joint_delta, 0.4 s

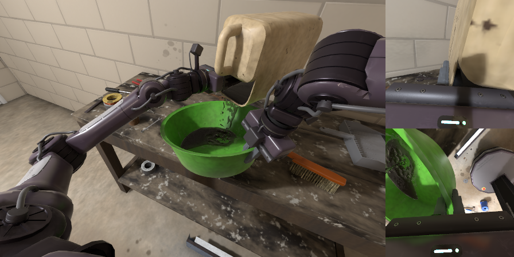R joints 133 18 -113 104 -54 35 46, 446 32 1066, 4 24 -97, -66 -72 -21, 10. L joints 48 53 -35 108 -22 -16 -105, 677 154 1185, 86 -50 -2, -50 -86 5, 4. Torso joints 693. Head 26 41. Camera 133 39 1411, 67 33 -67, 44 -90 0

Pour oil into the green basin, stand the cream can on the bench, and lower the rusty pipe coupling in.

R500511503511506488503490 L488500503503523506495496 E500500
